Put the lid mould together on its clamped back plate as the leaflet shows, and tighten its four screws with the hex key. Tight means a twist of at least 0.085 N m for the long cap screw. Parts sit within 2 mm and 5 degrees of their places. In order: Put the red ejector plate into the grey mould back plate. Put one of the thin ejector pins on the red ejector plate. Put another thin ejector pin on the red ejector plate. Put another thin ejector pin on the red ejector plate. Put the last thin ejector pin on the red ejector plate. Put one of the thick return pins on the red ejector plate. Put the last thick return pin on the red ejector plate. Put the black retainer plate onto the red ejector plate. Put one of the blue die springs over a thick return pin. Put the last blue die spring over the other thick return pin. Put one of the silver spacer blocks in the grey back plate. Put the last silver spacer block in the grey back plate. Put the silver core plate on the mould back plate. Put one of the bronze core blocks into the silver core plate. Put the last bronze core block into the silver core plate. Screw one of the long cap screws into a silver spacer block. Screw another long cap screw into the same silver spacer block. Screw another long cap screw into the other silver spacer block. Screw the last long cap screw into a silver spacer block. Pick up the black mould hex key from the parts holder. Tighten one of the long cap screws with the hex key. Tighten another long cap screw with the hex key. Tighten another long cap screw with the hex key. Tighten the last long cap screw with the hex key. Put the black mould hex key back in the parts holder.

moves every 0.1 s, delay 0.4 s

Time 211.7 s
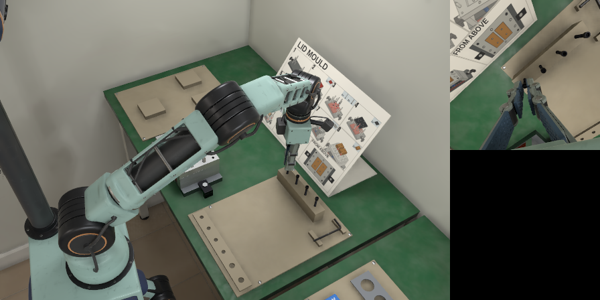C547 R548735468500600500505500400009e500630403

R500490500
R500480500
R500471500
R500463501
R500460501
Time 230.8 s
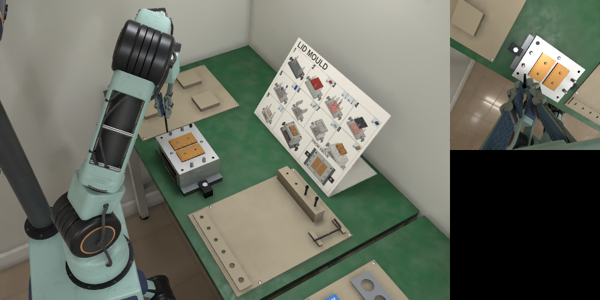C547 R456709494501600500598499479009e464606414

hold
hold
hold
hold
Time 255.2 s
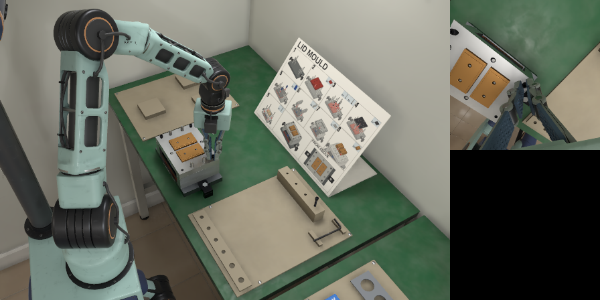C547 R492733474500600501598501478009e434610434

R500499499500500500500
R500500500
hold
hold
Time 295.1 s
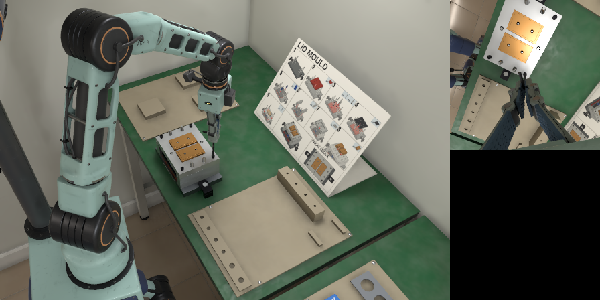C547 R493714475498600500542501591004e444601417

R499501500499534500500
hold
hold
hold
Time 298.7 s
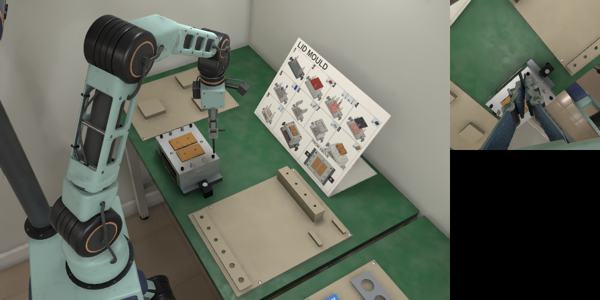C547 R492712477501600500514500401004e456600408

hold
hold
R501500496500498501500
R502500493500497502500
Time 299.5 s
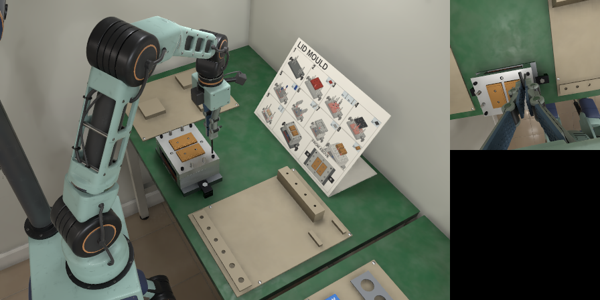C547 R491712476501600501557500418004e458600406

R500504500500505500500
R500501500499514500500
R500501500499532500500
R500501500500549500500e491499507
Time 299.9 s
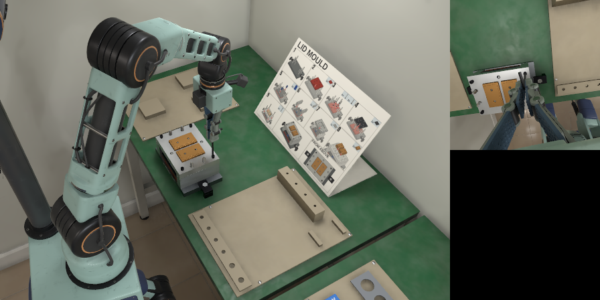C547 R492713474500600501558500419004e458600406

R500501500500556500500
R499502501499558499500
R500502501498558499500
R500502500499558499500
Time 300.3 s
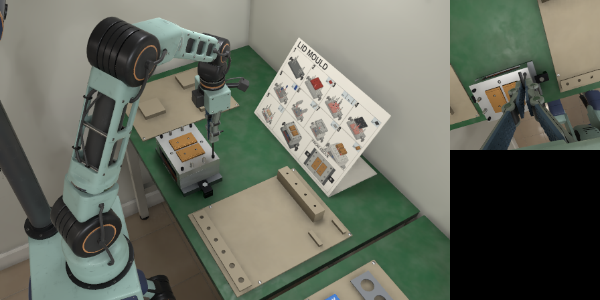C547 R492714475500600500536500407004e458600407

R500502500499558499500
R500502500499557499500
R501502499499558500500
R501502499499559500500
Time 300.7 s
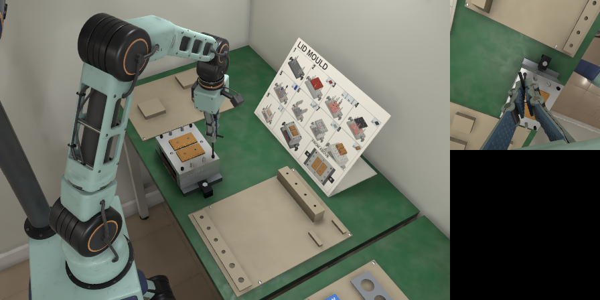C547 R492714475501600500454500411004e454600409

R500502499499558499500
R500502499499557499500
R500502499499557500500
R500502499499558500500
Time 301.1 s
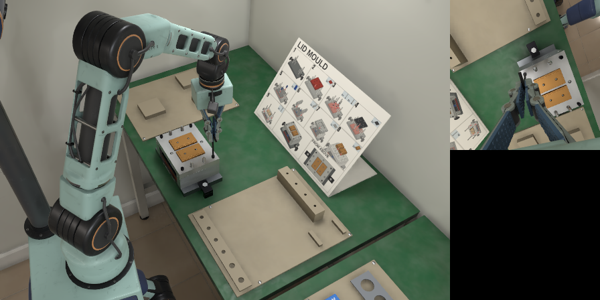C547 R492714475501600499402501479004e451600412

R500502499499558500500e491502508
R500502499499558500500
R499501499499558500500
R499501499499557500500
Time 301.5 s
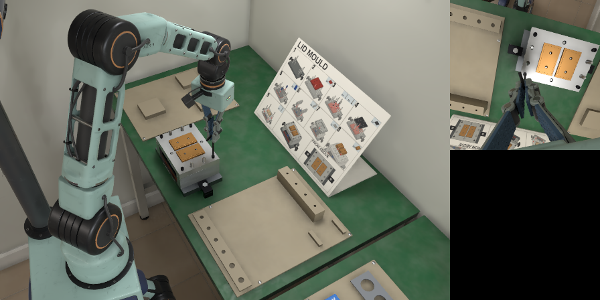C547 R492714475500600499421501561004e449600414

R499501499499558500500
R499501499499557500500
R499501500499558499500
R499501500500557499500
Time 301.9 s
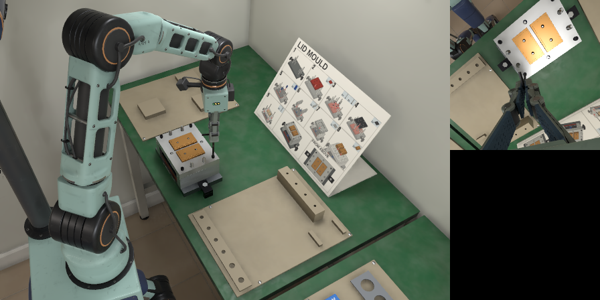C547 R492714475499600499496501600004e445601416

R499501500500558500500
R500501500500553500500
R500501500500534500500
R500501500500512500500
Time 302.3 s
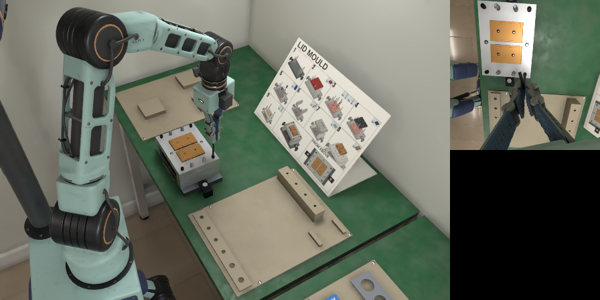C547 R492714475499600500574501567004e442601418

hold
hold
R500501501500495500500
R500500501500491500500
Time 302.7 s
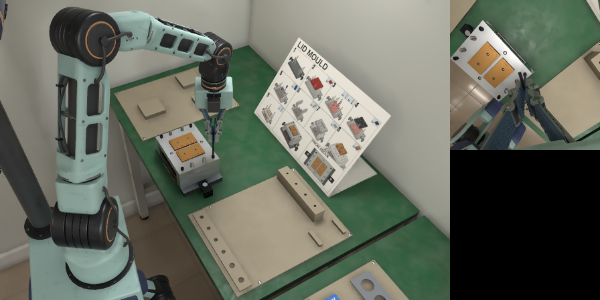C547 R492714474499600500600501501004e439602420

R500498501500493500500
R500495500500494500500
R500495500501481500500e500499497
R501497500501466501500
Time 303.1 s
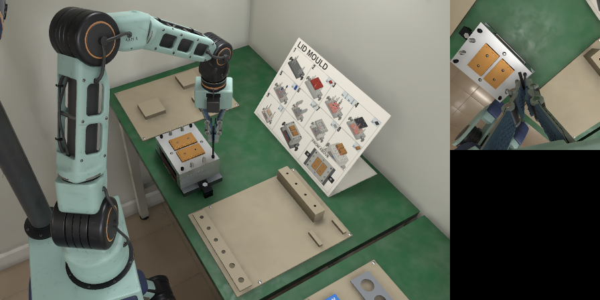C547 R492714474499600500600501502004e439602420

R500499500500453501500
R500499500500446501500
R500499500501444501500
R500500499501442501500
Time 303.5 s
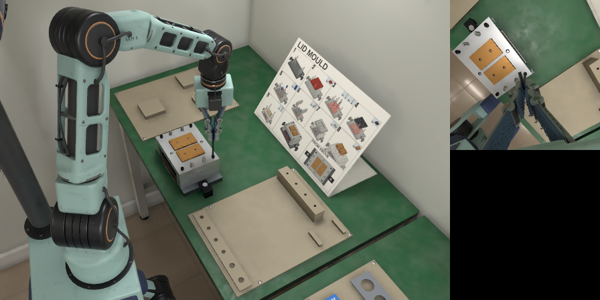C547 R492713475499600500598501519004e439601419

R500500499501442500500
R500500499500443500500
R501500499500442501500
R502500500500443501500
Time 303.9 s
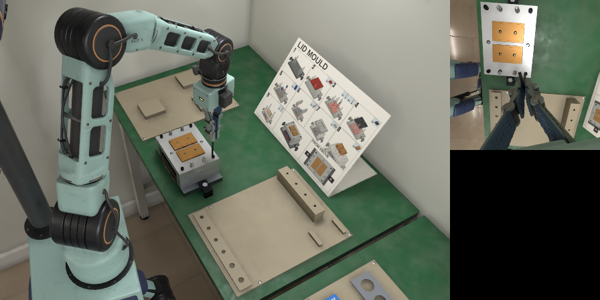C547 R492712475498600500557501582004e443601417

R502500500501442501500
R502500501501442501500e504499497
R502500501500443500500
R501500502500443500500
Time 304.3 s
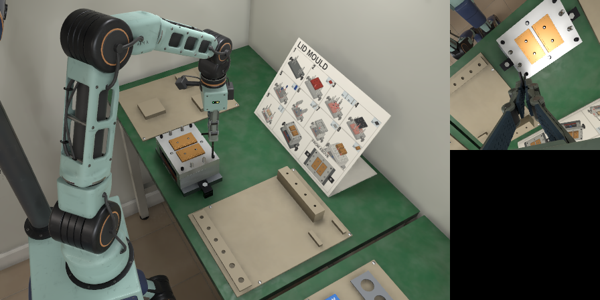C547 R492713474499600499474501597004e446600414

R502500502500443501500
R502500502501443501500
R500500503501442501500
R499500503501442500500
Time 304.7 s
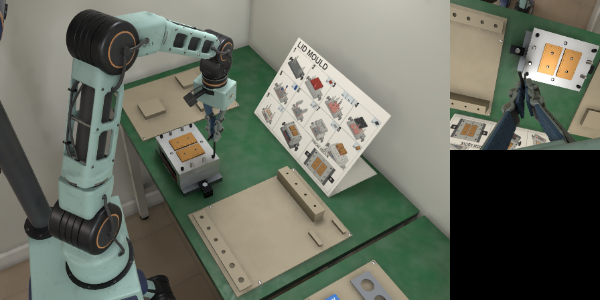C547 R493713474500600499409501542004e448600413

R499500504500443500500
R498500503500443501500
R497500502500443501500
R496500501501443501500e503500496
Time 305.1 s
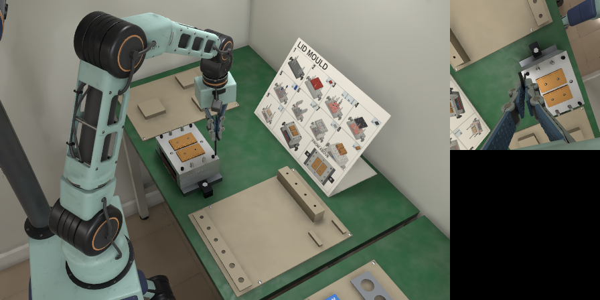C547 R494712475501600499410500457004e452600411

R495500500501443501500
R495500500501446500500
R497500499500458500500
R499500499500473500500
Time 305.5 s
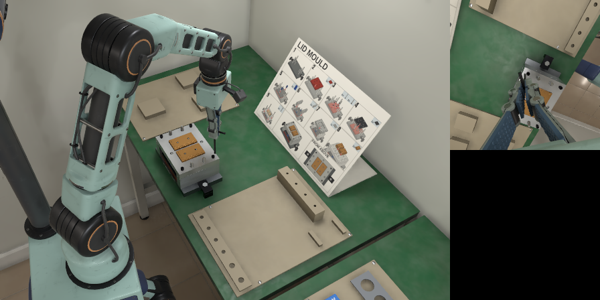C547 R493712477501600500474500403004e455600409

R499500500500487501500
hold
hold
R502501496500499500500
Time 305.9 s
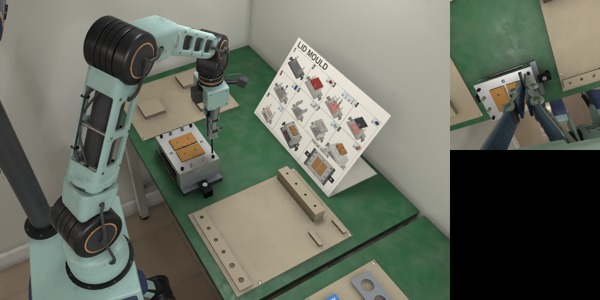C547 R491712477501600501548500412004e457600407

R504501493500498500500
R503501495500498500500
R501502498
R500504500
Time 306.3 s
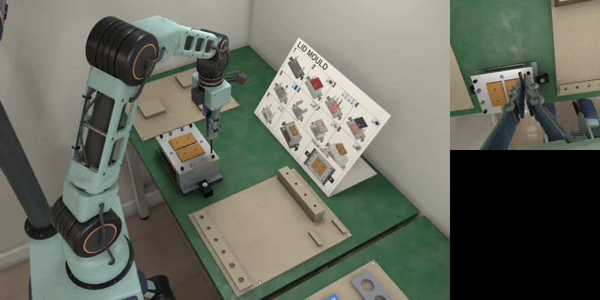C547 R491712477500600501558501419004e457600407

R500505500500501500500
R500504500500506500500
R500502500500514500500
R500502500500532499500
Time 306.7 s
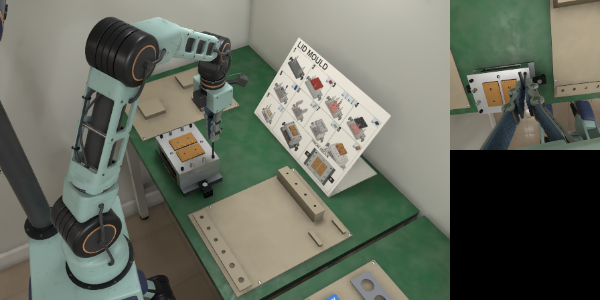C547 R492713475500600500560501420004e457600406

R499502501499548499500
R500502501499556499500
R500502501499559499500
R500502500500559499500
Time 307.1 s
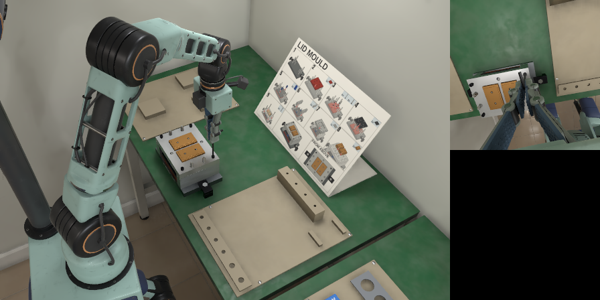C547 R492714475500600501552501415004e457600407

R501502500500558499500
R501502500499558499500
R501502500499558499500e492501510
R501502500499559499500
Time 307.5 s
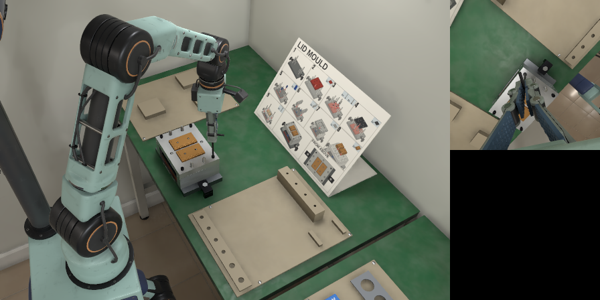C547 R492714475501600500476500403004e455600409

R501502500499558499500
R501502500499559500500
R501502499499559499500
R500502499499558499500
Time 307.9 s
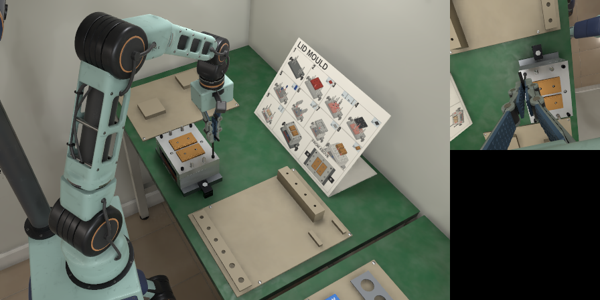C547 R492714475501600499410500456004e451600412

R500502499499558499500
R500502499500558500500
R500502499500559500500
R500502499499559500500
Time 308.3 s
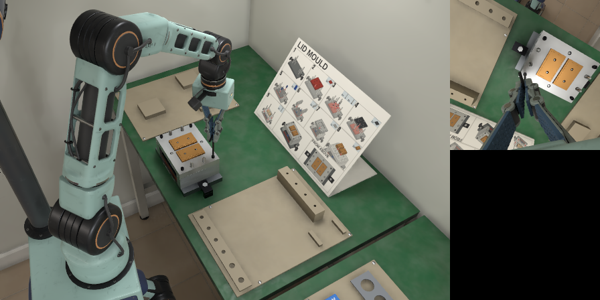C547 R492714475500600498409500540004e449601414

R500502499499559500500e490502508
R499502499499559499500
R499502499499558499500
R499502500499558499500
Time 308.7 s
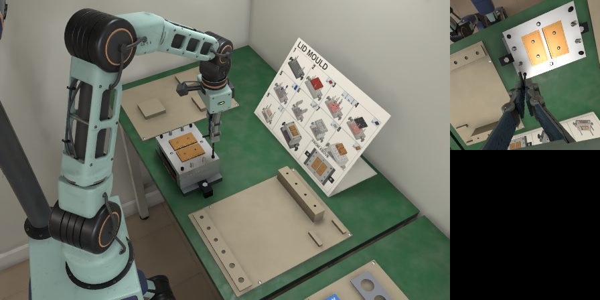C547 R492714475499600499471500596004e446601416

R499502500500558500500
R499502500500558499500
R499502500500555499500
R500502500500535500500
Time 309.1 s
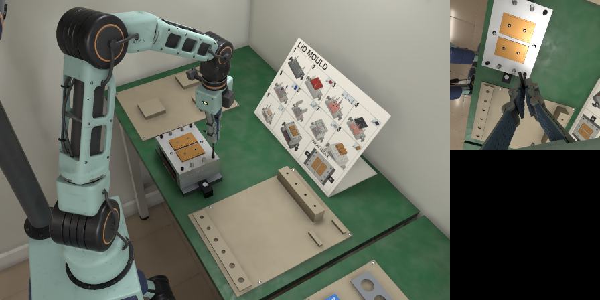C547 R492714475499600500556501583004e442601418

R500502500500512500500
hold
hold
R500501501500496500500
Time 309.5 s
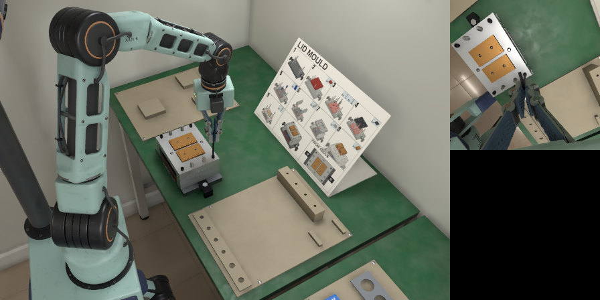C547 R492715474499600501599501513004e438602420

R500500501500492500500
R500498500500493500500
R500496500501494500500
R501495500501482500500
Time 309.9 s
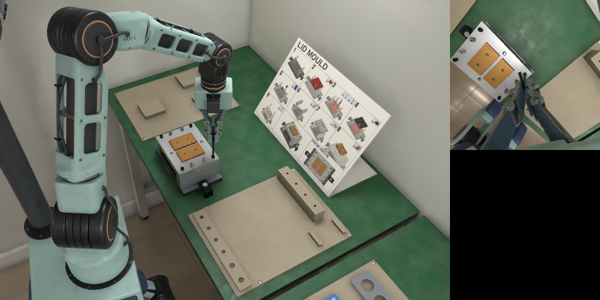C547 R492715474499600501600501502004e438602421

R501496500500466501500
R500498500500454501500
R500500500500447501500
R499500500501443501500e506499497
